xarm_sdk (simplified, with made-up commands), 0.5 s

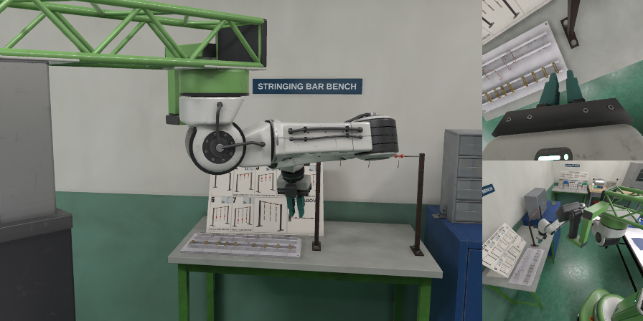R 825 181 963, 31 12 -94, 40 -92 1, 18. Base. Camera -325 -743 1337, 69 71 -14, 71 -70 0
arm.set_servo_cartesian([825.3, 180.9, 963.2, 179.3, -19.4, 23.6])
arm.set_gripper_position(167)
base.move(0.0, 0.0, 0.0)

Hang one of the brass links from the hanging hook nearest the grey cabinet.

arm.set_servo_cartesian([823.3, 191.9, 928.6, 179.8, 1.3, 31.5])
base.move(0.1, -0.2, 0.0)
